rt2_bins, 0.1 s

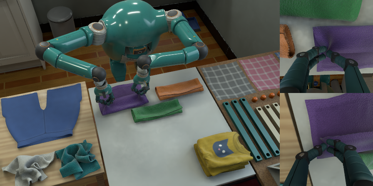R 451 -265 821, 0 8 -100, 1 100 8, 0, tips 0 -7 143, 12 8 146, -12 8 145. L 432 -71 823, -1 -7 -100, -1 -100 7, 0, tips 0 8 143, 12 -7 146, -12 -8 145. Base. Camera 1299 -354 1993, -58 19 -79, 28 96 2

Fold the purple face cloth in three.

0 128 128 128 128 128 128 255 128 120 130 128 135 130 128 135 130 128 128 128 128 128 128 255 128 135 130 128 121 130 128 122 130 128 128 128
